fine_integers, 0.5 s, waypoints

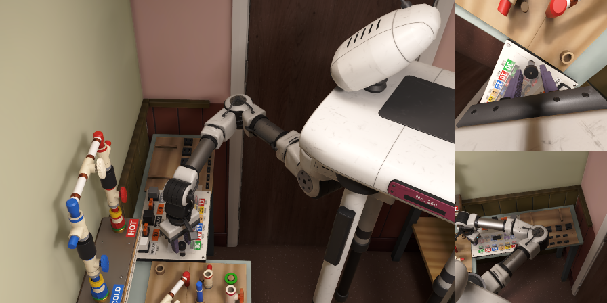R 539 236 59, 0 0 -100, 20 98 0, 36. Base. Camera -33 845 1156, 42 -62 -66, -82 -57 1
53851,23598,5912,3099,31232,46,3557,0,0,0

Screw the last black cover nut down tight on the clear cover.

53840,23607,5890,-14012,28105,66,3557,3,9,3
